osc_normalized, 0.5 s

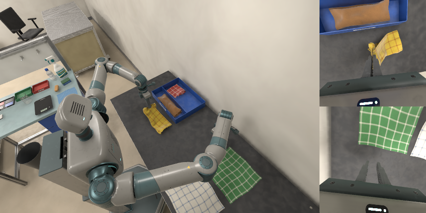R 741 -86 95, -6 -2 -100, -97 -25 7, 30. L 405 374 139, 2 -12 -99, 18 -98 12, 3. Base. Camera 320 -497 1150, 12 63 -77, 93 -35 -13

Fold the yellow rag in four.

[0.000, 0.000, 0.000, 0.000, 0.000, 0.000, 0.53, -0.070, 0.371, -0.147, -0.093, -0.019, 0.000, 1.00, 0.000, 0.000, 0.000]
